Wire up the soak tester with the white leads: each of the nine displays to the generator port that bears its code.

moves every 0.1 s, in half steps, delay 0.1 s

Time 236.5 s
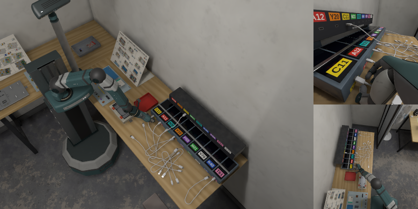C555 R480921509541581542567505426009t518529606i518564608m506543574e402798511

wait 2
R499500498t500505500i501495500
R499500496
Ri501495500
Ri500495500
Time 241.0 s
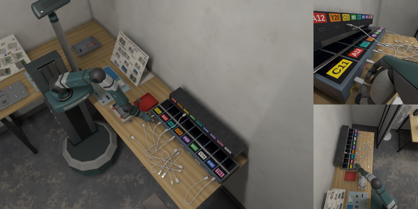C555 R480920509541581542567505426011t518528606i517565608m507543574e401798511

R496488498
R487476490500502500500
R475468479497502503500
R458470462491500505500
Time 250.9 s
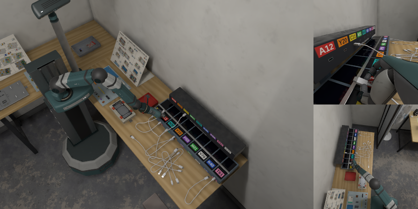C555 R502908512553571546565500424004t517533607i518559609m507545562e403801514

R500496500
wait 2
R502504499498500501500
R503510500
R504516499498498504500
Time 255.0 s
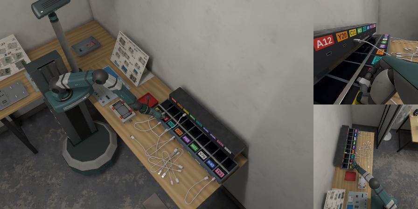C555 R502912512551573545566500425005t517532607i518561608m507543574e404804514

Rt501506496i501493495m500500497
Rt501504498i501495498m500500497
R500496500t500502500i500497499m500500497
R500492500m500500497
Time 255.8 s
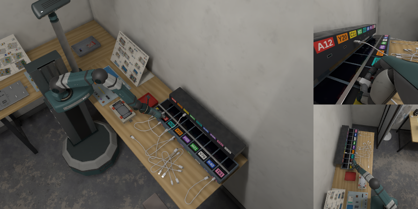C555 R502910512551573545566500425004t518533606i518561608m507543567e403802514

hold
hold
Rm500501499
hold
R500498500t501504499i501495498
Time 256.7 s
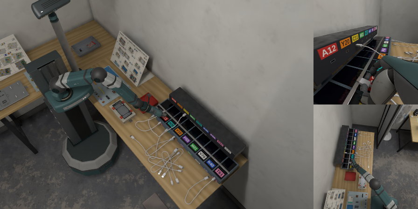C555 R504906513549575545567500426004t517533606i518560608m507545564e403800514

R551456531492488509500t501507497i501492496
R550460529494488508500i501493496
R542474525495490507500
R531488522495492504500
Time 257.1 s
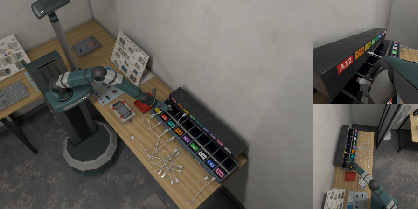C555 R514898519541580545573501432005t518533606i518560608m507545563e403800517

R520498515i502492495
R512500508i501493496
hold
hold
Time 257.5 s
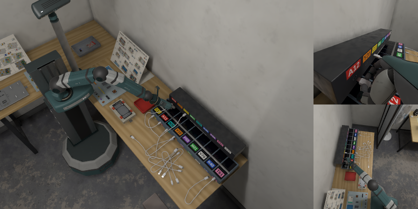C555 R518897521538581545575501434005t518533606i518560608m507545563e404803519

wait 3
R501500502t501508497i502492495
R503500503i502491495
R504498505
R504498505502500499500
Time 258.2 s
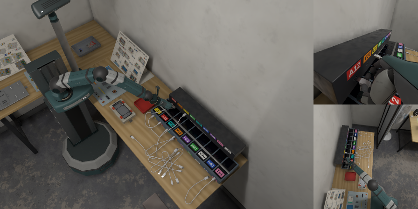C555 R518897522539581545575501434005t518533606i518560608m507545563e404803519

R504498505
R504500505
R504500502
R503502500
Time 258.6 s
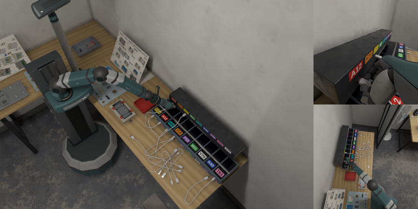C555 R519897523539580545575501434004t518533606i519560608m507545563e405804519

R501498502
R500496503
Rt502509496i502490494
R503500503t502511495i502489493
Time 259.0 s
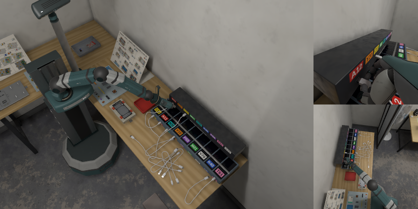C555 R519897523539580545575501434004t517533606i518560608m507545563e405804519

Rt502513494i502487492
Rt502515493i502485491
Rt503517492i504484490
Rt503518490i504482488
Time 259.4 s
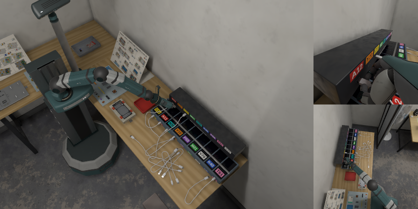C555 R519897523539580545575501434004t517533606i518560608m507545563e405804519

hold
hold
R503500503501500502500
R504500505503500503500
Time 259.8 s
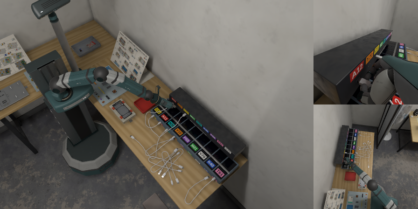C555 R519897523539580545575501434004t517533606i518560608m507545563e405804519

R505500506
R506500508501500502500
hold
hold
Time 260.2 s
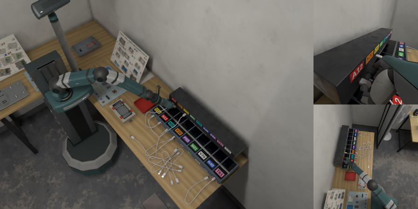C555 R520897523538580546574503433004t517533606i518560608m507545563e405805519

hold
R504498507493494495500
R501498507488490489500
R502498509484488487500
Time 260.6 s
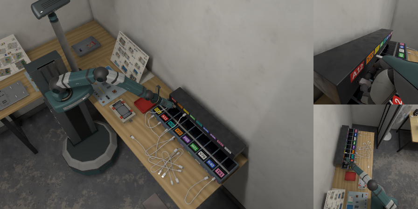C555 R520897523539580545576500435004t517534606i518560608m507545563e405804519

R502500509486488489500
R502500509496496498500
R502500509509506508500
R502500509518514516500
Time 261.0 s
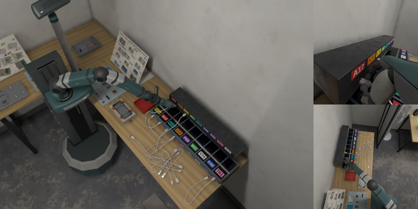C555 R520897523541581543578493438004t517534606i518560608m507545563e405804520

R502498509520516518500
R502498509510508510500
R502498509497496500500
R502500509492492494500
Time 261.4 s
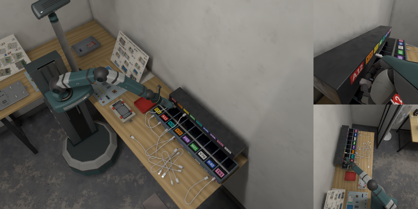C555 R520897523538580547573506432004t517534606i518560608m507545563e405804520

R503500510492492494500
hold
hold
R502500509499498498500
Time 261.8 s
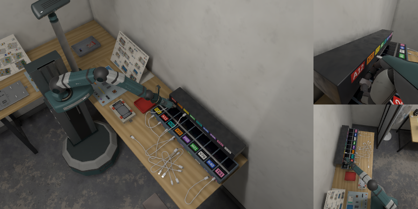C555 R520897523539580545576501434004t517534606i518560608m507545563e405804520

hold
hold
R500500503500500500500
hold
R500500503
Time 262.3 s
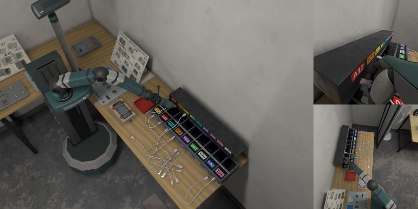C555 R520897523539580545576500435004t517534606i518560608m507545563e405804520

hold
R500500500500500500500
hold
hold
hold
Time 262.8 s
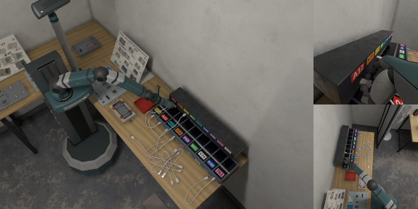C555 R520897523539580545575500434004t517534606i518560608m507545563e405804520

Rt504517491i504483488
Rt502508496i502491495
Rt500499500i500500501
Rt500497500i500502500
Rt499495500i499505500
Rt500494501i499507499m500499503
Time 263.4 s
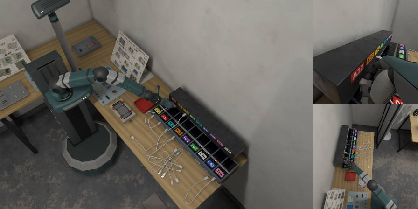C555 R520897523539580545575500434007t517531606i518561608m507545563e405804519

Rt500496500m500499506
Rt500499500i500502500
Rm499500506
R497500500m499500505
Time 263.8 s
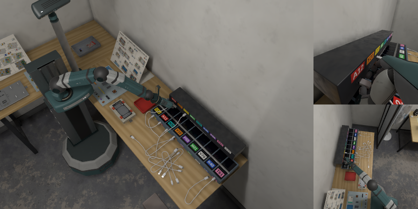C555 R520897523539580545575500434014t517527606i517567608m507544569e405804519

R494504499m500499505
R492506496498500501500
R487508490
R486506486500502500500
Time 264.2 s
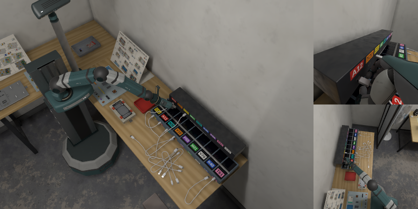C555 R519898523539581545576500434012t517527606i517567608m506543574e405804519

R487504487
R492502491
hold
hold
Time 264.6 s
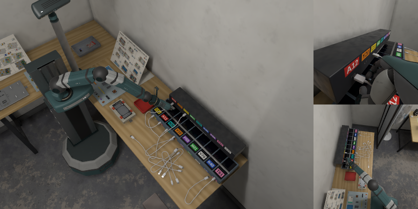C555 R517899521540580544575500434012t517527606i517567608m507543574e404803518

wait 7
R499498498500500500500t500505500i500495500
R500498497
R502496496i501495500
R502498496i501495500
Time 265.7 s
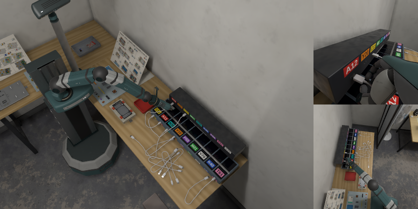C555 R517898520540581544575500434007t517531606i518563608m507543574e404803518

R502498496i501495500
Rt500501500i500495500
Rt500503500i500495500
Rt501499500i500499500
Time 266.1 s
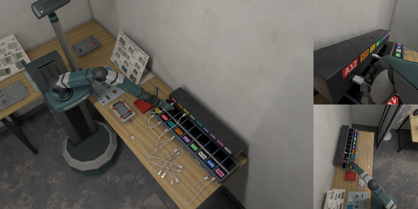C555 R517898520540581544575500433003t517532607i518558608m507543574e404803518

Rt501506497i501494496m500500499
Rt502512493i503489492m500500497
Rt502518490i503485489
Rt502518489i503483488m500500497
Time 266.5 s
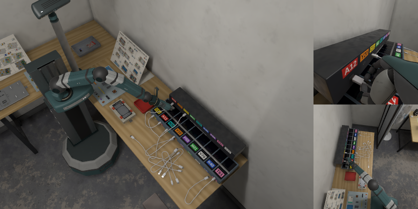C555 R517898519540581544574500433003t518532607i522558609m507543572e404803518

R501500504t502519488i500482487m500500497
R500500503m500500497
Rm500500497
R500498497m500500497
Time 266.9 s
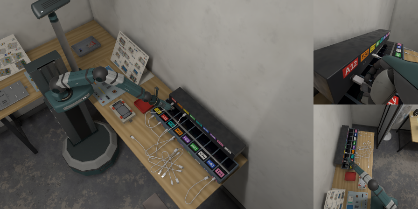C555 R517898520540581544575500433002t517533607i518558608m507543569e404803518

hold
R502500499m500500497
hold
hold
R501498502m500501498
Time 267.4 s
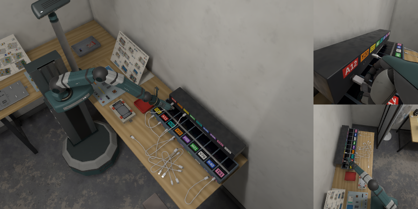C555 R517898520540581544575500434002t517533607i518558608m507543565e404803518

R502498506
R503498510
R507496512
R510496515500498500500
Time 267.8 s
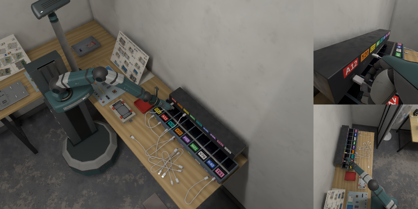C555 R517898520540580544575500433003t517533607i518558608m507544563e404802518

R513498515
R513498515
R511500514500498500500
hold
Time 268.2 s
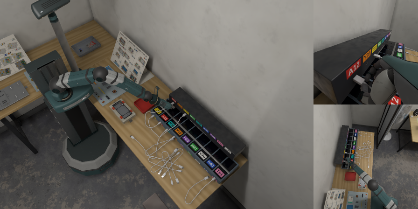C555 R518898521539580545575500434003t516533607i518558608m507544563e404803519

hold
hold
R506498511t502510495i502490495
R504498507t500499500i500499500
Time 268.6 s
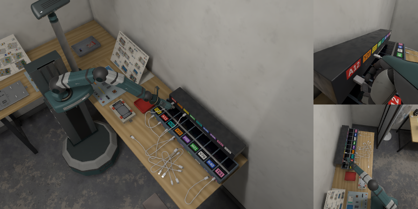C555 R518898521539580545575500434003t516534607i518558608m507544563e404803519

R499500506t500497500i500502500
R497500503500500500500t501495501i500504500
R495502497i500506499m500499503
Rt501498500i499505499m500500506
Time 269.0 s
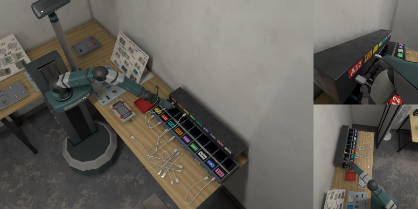C555 R518897522539580545575500434008t516530607i518562609m507544563e404803519

Rm500500506
R500500497t501500499i500500499m500500506
Ri500499500m500500505
Ri500498500m500500504
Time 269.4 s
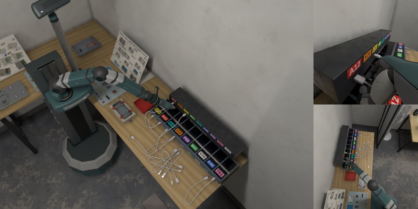C555 R517898522539580545575500434010t517529607i517566608m507544571e404803519

R500498503
hold
R500496500t500502499i500498499
R497492497t501507497i501494497m500500499
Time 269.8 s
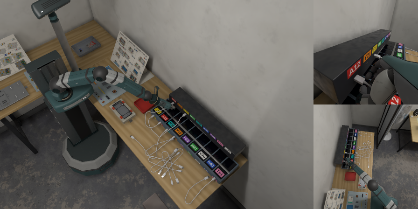C555 R517897522539580545575500434010t517529606i518564608m507544573e404803519

R492482491500500500500t501502499i501497499m499500501
R485474481498502501500t501506498i501494498m500500498
R480478462497504503500t500499501i500500501m500500501
R473492439495506504500t500504499i500496499m500500498
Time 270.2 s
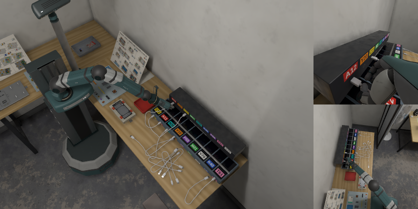C555 R516893519540581544574500433002t518534604i519559606m506544573e403799518

R468508420494506505500t499497502i499503502m500500502
R462522407492508506500t500497502
R460528404492508506500
R457532400492508506500
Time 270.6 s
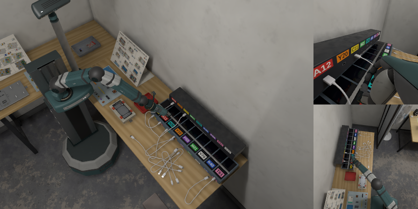C555 R509896502539584538571499429005t518533606i518561607m507544574e400796512

R455532400494508508500
R451532403492508509500
R448532405492508509500
R446532405494508508500
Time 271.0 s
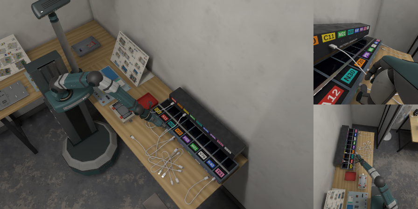C555 R499903482536588532567499426006t518532607i518562608m507544574e399796503

R442534408494508508500
R442538410494508508500
R444542416494508508500
R454548424495506507500
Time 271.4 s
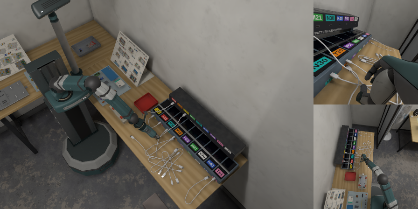C555 R488910464533591526563499422006t518532607i518562608m507544574e396797494

R466544440497504505500
R477536459498504504500
R485520476
R493508488498500501500
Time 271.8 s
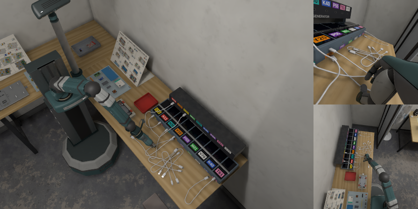C555 R481919453530593523560500420006t518532607i518562608m507544574e396802488

hold
hold
hold
R504506499
R510514500
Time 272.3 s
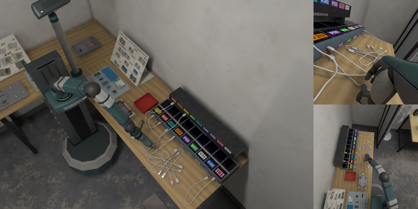C555 R481919452530593522560500420006t518532607i518562608m507544574e396803487

R513524500
R513530500
R510528500
R506524501
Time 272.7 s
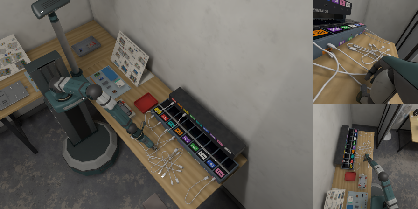C555 R484924452530593522560500420006t518532607i518562608m507544574e397808487

R500518500500500500500
R500510500
hold
hold
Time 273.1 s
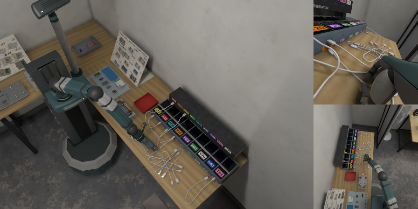C555 R484927452530593523560500420006t518532607i518562608m507544574e398812486

Rt500505500i501495500
hold
Ri501495500
Ri500495500
Ri500495500
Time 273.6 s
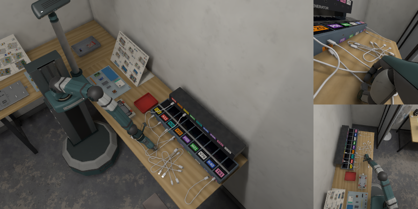C555 R484927452530593523560500420000t518536607i519557608m507544574e398812486

Rt499501500i500495500
Rt500497500i501495499
Ri501495499
Rt500500499i500499499
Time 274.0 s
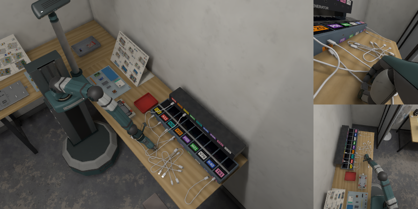C555 R484927452530593523560500420000t518536606i519551608m507544574e398812486

Rt500504499i500499499m500500499
Rt500505498i500498498m500500497
hold
Rt500504499m500500497
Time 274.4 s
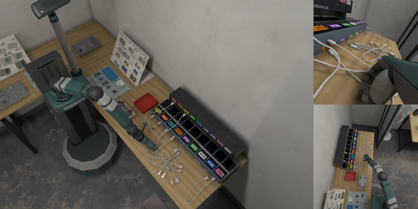C555 R484927452530593523560500420000t518536606i519551607m507544573e398812486

Rm500500497
Rm500500497
R500498500m500500497
R499496498m500500497
R495488497500502500500m500500497
